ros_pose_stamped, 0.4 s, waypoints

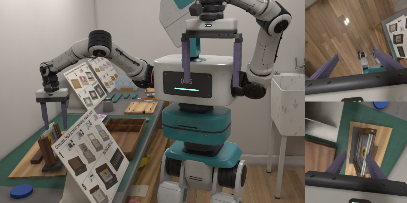R 294 -560 177, 0 0 -100, 47 -88 0, 70. L 465 205 479, 0 0 -100, 0 -100 0, 128. Base. Camera 1379 509 704, -85 -45 -28, -46 89 -4
right_pose: {position: {x: 0.2940, y: -0.5596, z: 0.1775}, orientation: {x: 0.971, y: 0.241, z: 0.000, w: 0.000}}
right_gripper: {position: 0.0696}
left_pose: {position: {x: 0.4651, y: 0.2046, z: 0.4790}, orientation: {x: 1.000, y: 0.000, z: 0.000, w: 0.001}}
left_gripper: {position: 0.1280}
base: {forward: 0.0000, left: 0.0000, turn_left: 0.000}

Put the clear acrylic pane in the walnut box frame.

right_pose: {position: {x: 0.2934, y: -0.5615, z: 0.1877}, orientation: {x: 0.971, y: 0.240, z: -0.002, w: -0.003}}
right_gripper: {position: 0.0698}
left_pose: {position: {x: 0.4656, y: 0.2035, z: 0.4791}, orientation: {x: 1.000, y: 0.000, z: 0.000, w: 0.000}}
